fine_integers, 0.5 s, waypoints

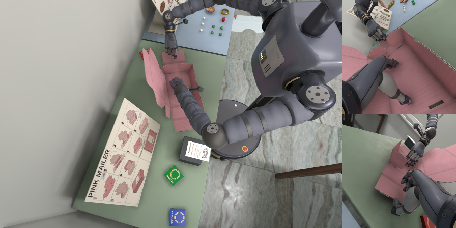R 476 -339 24, -1 16 -99, -9 98 16, 32, tips 16 14 108, 16 78 108, 6 44 74, -10 40 66, -21 39 60. L 462 -76 15, 2 -4 -100, -5 100 -4, 96, tips 16 15 121, 21 -106 124, 4 -102 125, -12 -107 122, -28 -104 102. Base. Camera 546 470 973, -3 -38 -92, -100 6 1
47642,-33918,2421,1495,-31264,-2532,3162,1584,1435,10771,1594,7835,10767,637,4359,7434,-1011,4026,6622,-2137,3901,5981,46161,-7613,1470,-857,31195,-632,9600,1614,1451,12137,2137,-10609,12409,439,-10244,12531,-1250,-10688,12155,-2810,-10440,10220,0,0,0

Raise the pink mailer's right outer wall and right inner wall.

47691,-31690,4130,1571,-31167,-2725,2421,1496,2065,10414,1615,7815,10697,641,4355,7490,-996,4098,6601,-2189,3898,5941,45822,-7333,-725,-887,31409,-49,9600,1843,878,12249,2132,-10625,12423,223,-11182,12623,-1250,-10689,12155,-2810,-10440,10220,-3,0,4
